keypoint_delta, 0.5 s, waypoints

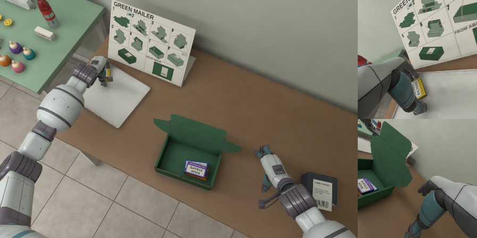R 319 1083 254, -2 99 14, -9 -14 99, 119, tips 22 -14 152, 30 129 154, 6 130 155. L -362 1230 770, 1 100 9, 1 9 -100, 79, tips 21 -8 154, 30 -107 155, 6 -107 155. Base. Camera 1260, 0 92 40, 100 0 0

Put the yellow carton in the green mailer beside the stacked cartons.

R500500500t499500500i500500500m500500499 L500500500500499515501502485t500494500i500510500m500510500
